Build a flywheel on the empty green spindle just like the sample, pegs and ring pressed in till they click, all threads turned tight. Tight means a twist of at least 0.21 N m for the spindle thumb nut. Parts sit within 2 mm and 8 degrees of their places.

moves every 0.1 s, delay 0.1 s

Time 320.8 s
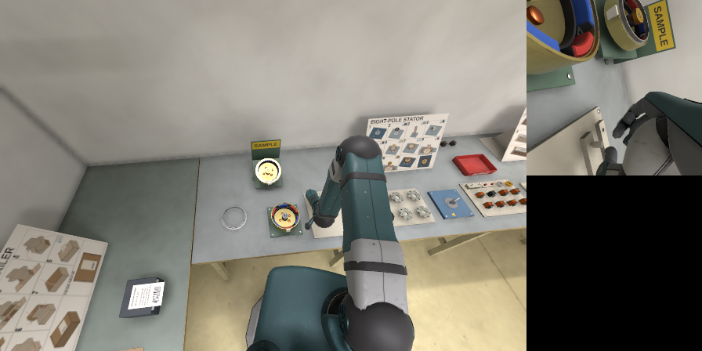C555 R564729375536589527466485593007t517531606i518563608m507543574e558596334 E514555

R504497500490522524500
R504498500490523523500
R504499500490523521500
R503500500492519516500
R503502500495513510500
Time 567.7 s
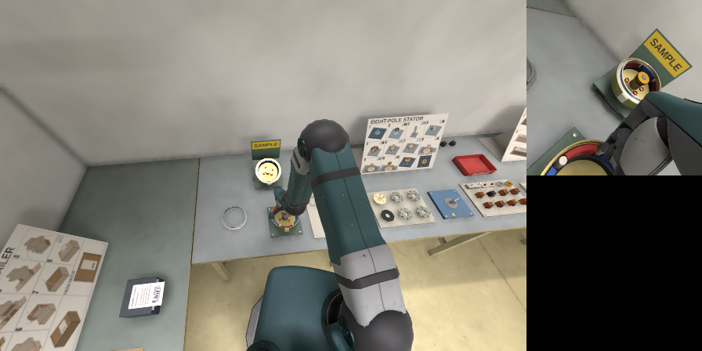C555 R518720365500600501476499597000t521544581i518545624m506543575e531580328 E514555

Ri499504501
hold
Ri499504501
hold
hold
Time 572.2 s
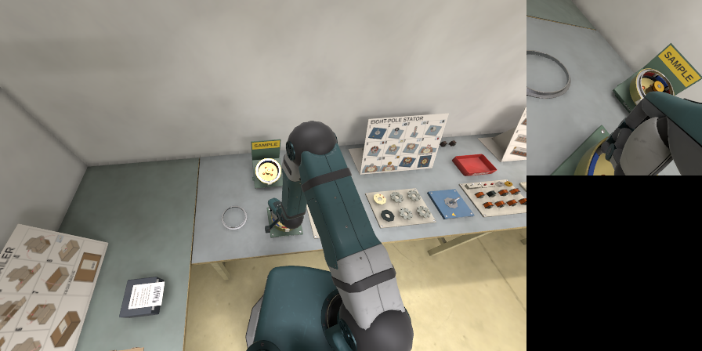C555 R512720352499600501468499595000t521544581i518545624m506543575e524579326 E514555

R503510497
R503511497
hold
Ri499504501
Ri498507502
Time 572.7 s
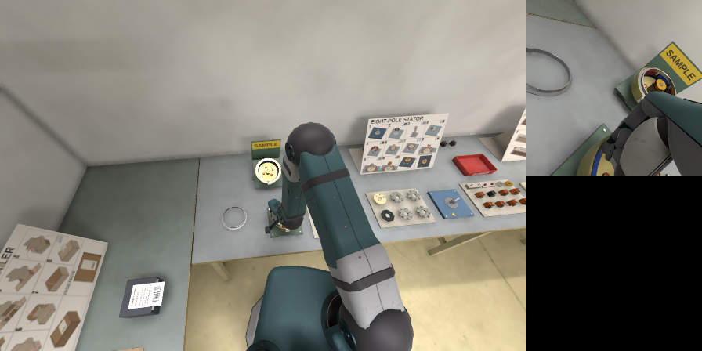C555 R512721351500600501468499595000t521543581i518544623m506543575e524581326 E514555

Ri498508502
Ri499506502
hold
Ri499506502
Ri499507502
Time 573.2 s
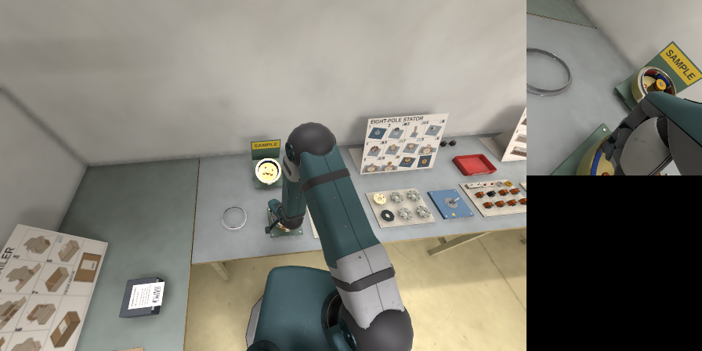C555 R512721351500600501468499595000t521544581i518546624m506543575e524581326 E514555

R501504499i498507502
R501499499i498507502
R501493499
R502486498i499506502
R506482493500501500500i500501500
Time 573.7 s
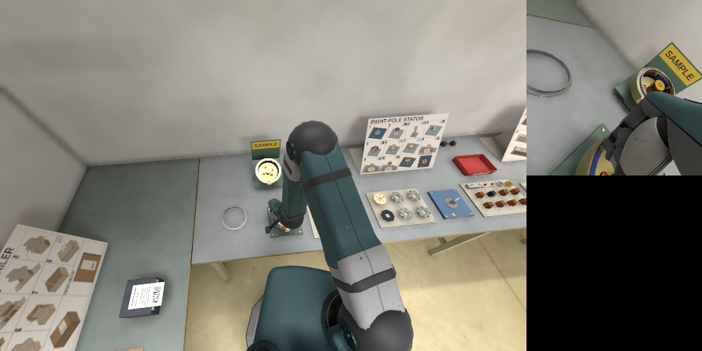C555 R512718350500600500468500595000t521544581i516553626m506543575e525577324 E514555

R513486483500502500500i501496499
R518492477500503500500
R517495478500503500500i500496499
R514497483
R508498490499501500500
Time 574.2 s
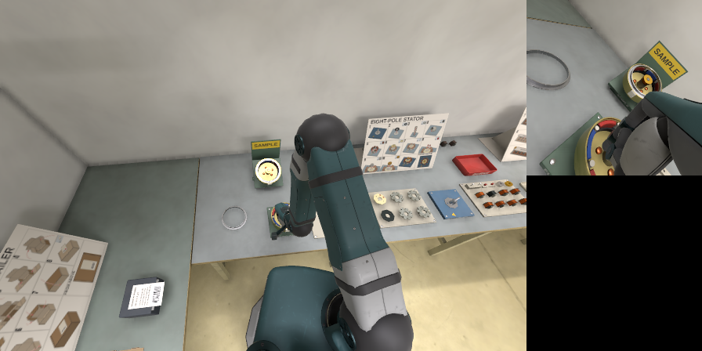C555 R519713341500600501472499596000t521544581i517548625m506543575e528573323 E514555

R504500496499501500500
hold
hold
hold
R499508499500499500500
R498515498
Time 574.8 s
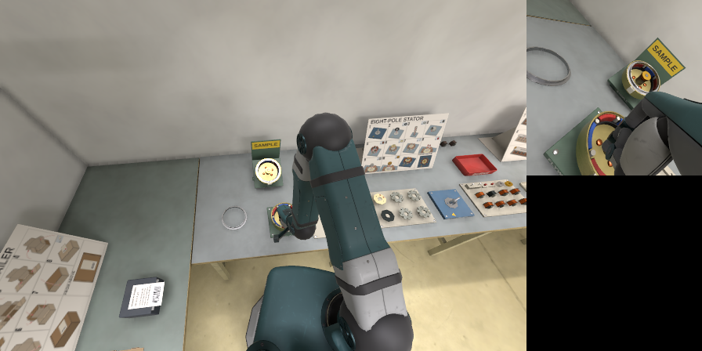C555 R520713340500600500473500596000t521544581i517548624m506543575e529574324 E514555

R498514499
R499510499
R501507499
R501507499
R501506499
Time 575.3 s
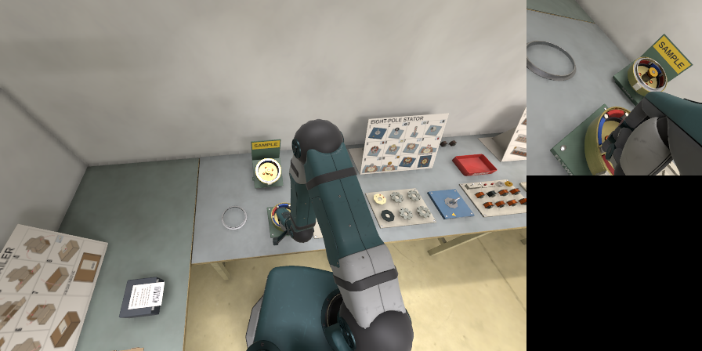C555 R520719339500600500472500596000t521544581i517547624m506543575e528580327 E514555

R501506499i500502501
R502506498
R502506498i499504501
R502507498
R501507498i499504501
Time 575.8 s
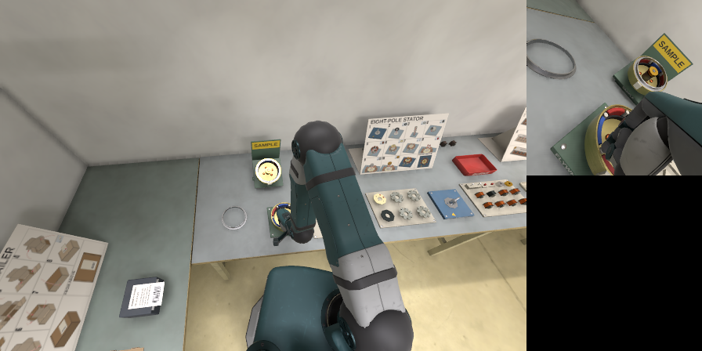C555 R520720339500600500473500596000t521544581i518545623m506543575e528581327 E514555

R501508499i499504501
R501507500
Rt500501500
Ri499506502
Ri499507503
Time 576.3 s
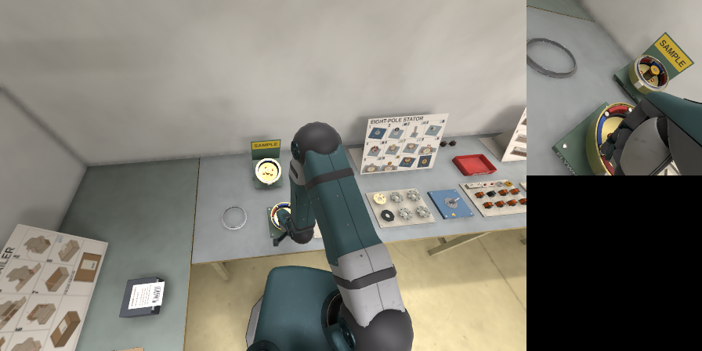C555 R520721339500600500473500596000t521543581i518543623m506543575e527582328 E514555

Ri499508503
Ri499508503
Ri498509503
Ri498510503
hold
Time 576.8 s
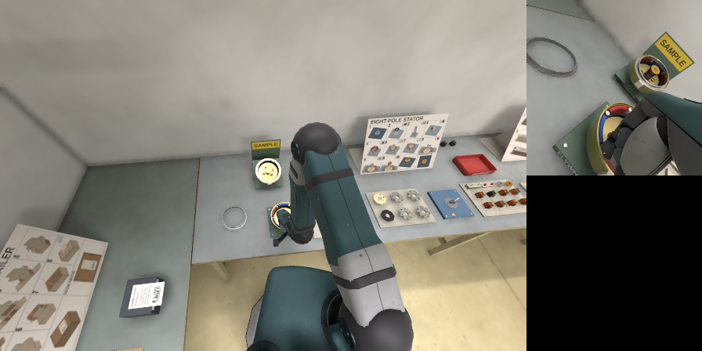C555 R520721339500600500473500596000t521544580i517547624m506543575e527582328 E514555

R501505500
hold
R501504500
R501500500
R501494500
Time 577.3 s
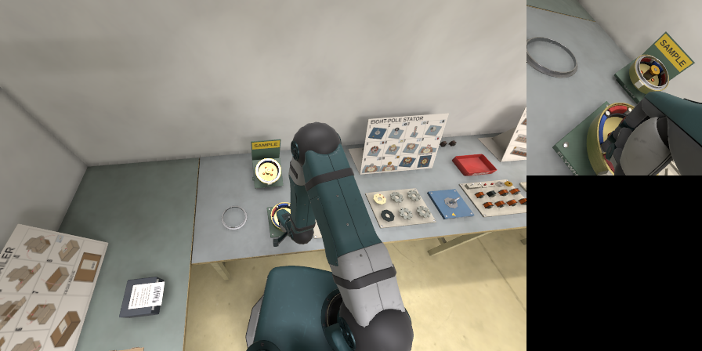C555 R520721339500600500473500596000t521544580i517549625m506543575e527581327 E514555

R503488501500501500500
R507483502500502500500i499504501
R518484503500505500500i501495499
R529490505500509500500i501493498
R530495505500510500500
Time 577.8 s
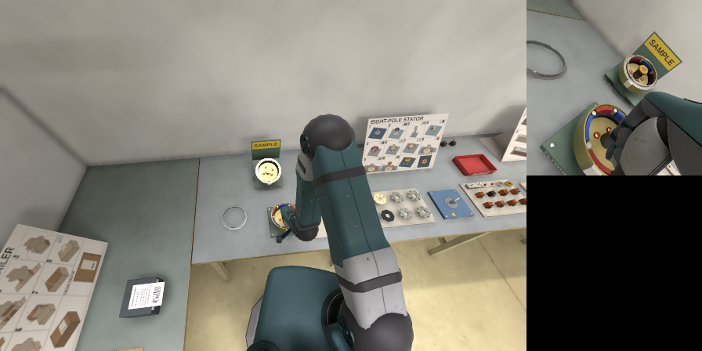C555 R527714340500600500480500598000t521544580i517551626m506543575e534574326 E514555

R526496505500508500500
R517497503500505499500
R508499501i500499500
hold
hold
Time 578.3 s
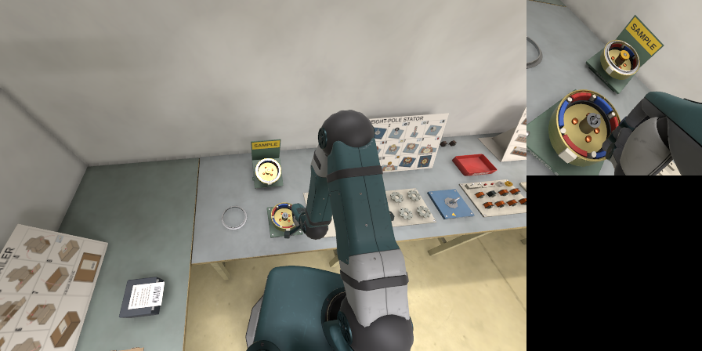C555 R534713342500600500488500599000t521544580i517548625m506543575e540573326 E514555

hold
R500508499500500500500
R499515498
R499515499
R499510500
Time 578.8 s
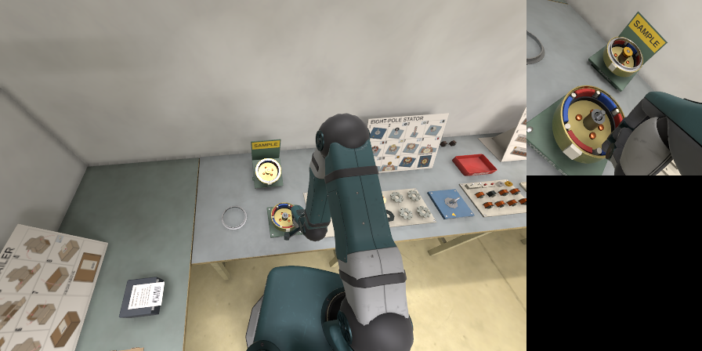C555 R534718341500600500487500599000t521544580i517547624m506543575e539578328 E514555

R500507499
R501506499
R501506499
R501506499i500502501
R501506499
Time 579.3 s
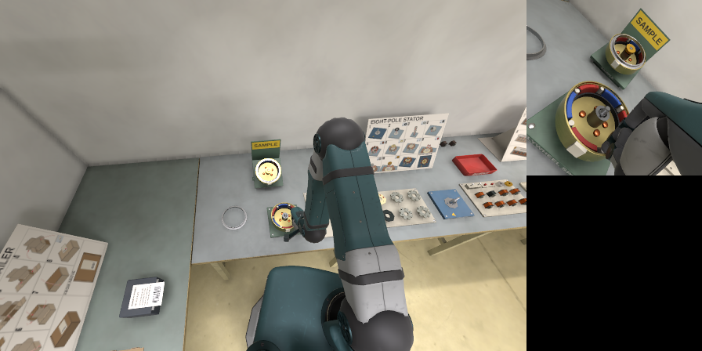C555 R534720341500600500487500599000t521544580i518546624m506543575e539581329 E514555

R501506499i499503501
R501506498i499504501
R500507498
R500507499i499506502
R501506500i499505502
